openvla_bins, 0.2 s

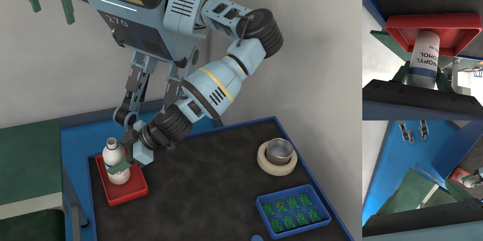R -338 -285 902, 0 68 74, 87 37 -33, 110. L -180 105 910, -78 47 41, 9 73 -68, 59. Camera 1699, 0 -68 -74

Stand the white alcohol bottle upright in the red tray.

128 128 128 128 128 128 255 128 130 130 128 128 128 107
